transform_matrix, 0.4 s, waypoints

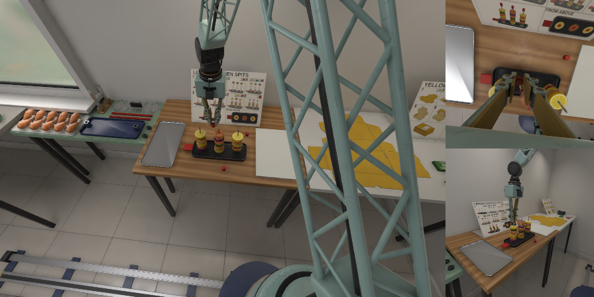R 723 336 166, 1 0 -100, 0 -100 0, 18. Camera 55 218 787, 62 7 -78, 11 -99 0
matrix: 1.000 0.000 0.012 0.723 0.000 -1.000 0.000 0.336 0.012 0.000 -1.000 0.166; gripper: 0.018

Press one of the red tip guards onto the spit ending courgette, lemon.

matrix: 1.000 0.000 -0.001 0.682 0.000 -1.000 -0.002 0.380 -0.001 0.002 -1.000 0.236; gripper: 0.010
